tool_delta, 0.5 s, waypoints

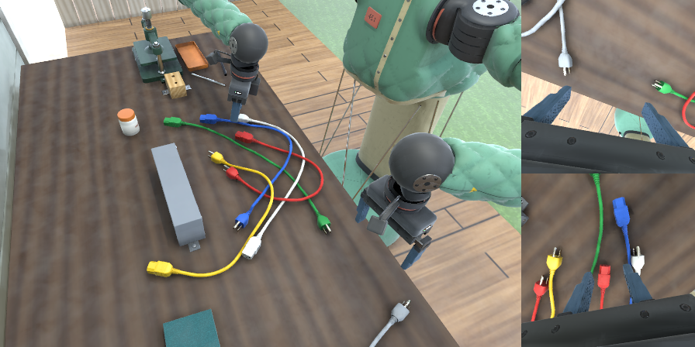R -59 623 794, -18 98 6, 15 -3 99, 46. L 240 591 371, 0 100 0, -54 0 84, 110. Camera 712, 1 74 67, 100 -1 0

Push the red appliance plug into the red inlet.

R461480524495508539500 L500500500500500500500
